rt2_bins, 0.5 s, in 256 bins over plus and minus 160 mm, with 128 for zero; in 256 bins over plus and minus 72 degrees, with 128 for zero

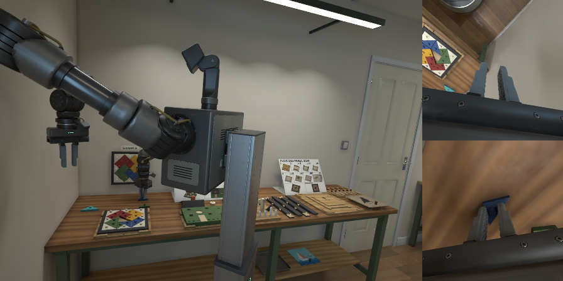R 638 -329 824, 0 0 -100, -100 -3 0, 18. L 420 300 1219, 0 0 -100, 29 96 0, 19. Base. Camera -300 767 1434, 39 -91 -14, -91 -41 8

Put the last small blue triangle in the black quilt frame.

0 128 128 138 128 128 128 254 128 128 128 128 128 128 210 128 128 128
